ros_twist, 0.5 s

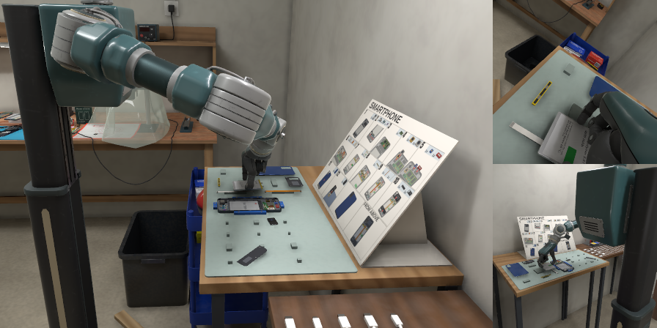R 403 58 876, -12 -1 -99, -3 100 0, 35, tips 15 13 113, 15 81 114, 7 45 62, -11 43 57, -22 42 51. Base. Camera 308 -979 1306, 9 94 -33, 100 -8 2

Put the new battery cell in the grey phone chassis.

twist: {linear: {x: -0.027, y: -0.168, z: -0.011}, angular: {x: 0.01, y: 0.00, z: -0.04}}
gripper: {position: 0.020}
thumb: {thumb_x: 0.000, thumb_y: 0.000, thumb_z: 0.000}
index: {index_x: 0.000, index_y: 0.000, index_z: 0.000}
middle: {middle_x: 0.000, middle_y: 0.000, middle_z: 0.000}
ring: {ring_x: 0.000, ring_y: 0.000, ring_z: 0.000}
little: {little_x: 0.000, little_y: 0.000, little_z: 0.000}
cmd_vel: {linear: {x: 0.000, y: 0.000}, angular: {z: 0.000}}
